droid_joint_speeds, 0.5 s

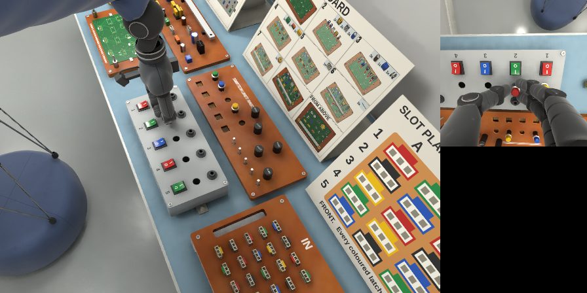R joints -24 124 17 124 -64 16 61, 581 -500 77, 2 -5 -100, 18 98 -5, 8, tips 0 -16 176, 15 12 178, -15 17 179. Torso joints 566. Base. Camera 393 -1055 779, 30 48 -83, 85 -52 1

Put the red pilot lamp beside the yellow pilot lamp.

[-0.01, 0.00, 0.00, 0.00, 0.01, -0.01, 0.00, 1.00, 0.000, 0.000, 0.000, 0.000, 0.000, 0.000, 0.000, -0.003, 0.000, 0.000, 0.000, 0.000, 0.000]
